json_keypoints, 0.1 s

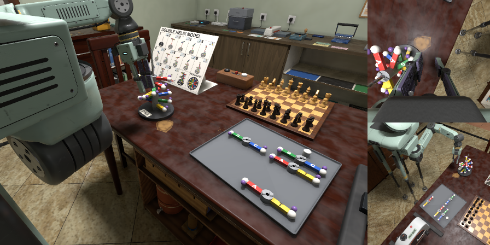R 599 157 177, 4 -24 -97, -99 -11 -1, 29. Base. Camera 107 -290 461, 72 42 -56, 51 -86 1
{"arm": {"points": [594.3, 184.9, 293.8, 623.3, 159.2, 177.6, 574.3, 153.8, 177.0]}, "base": [0.0, 0.0, 0.000]}

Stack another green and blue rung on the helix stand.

{"arm": {"points": [604.6, 122.5, 280.7, 630.6, 94.0, 164.4, 581.3, 91.7, 164.4]}, "base": [-0.2, 0.1, 0.000]}
